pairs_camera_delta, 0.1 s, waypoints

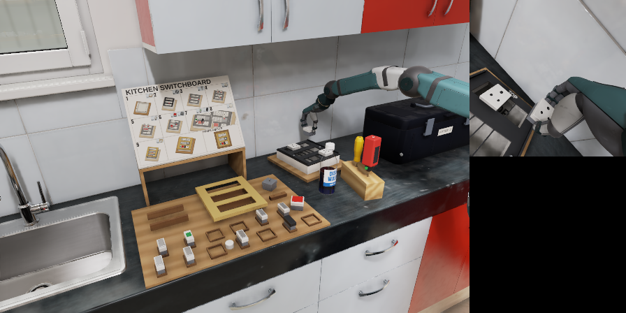R 355 -134 1466, 6 89 45, -50 -37 79, 40, tips 16 18 124, 21 73 125, 4 73 125. Base. Camera 652, -6 -91 -42

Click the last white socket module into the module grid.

position x=-20 y=+26 z=-3 rotation rx=+0.2 ry=+1.2 rz=+0.4 grip=-15 thumb thumb_x=-1 thumb_y=+14 thumb_z=-2 index index_x=+0 index_y=-7 index_z=-1 middle middle_x=+0 middle_y=-6 middle_z=-1 | base forward=+0 left=+0 turn_left=+0.0
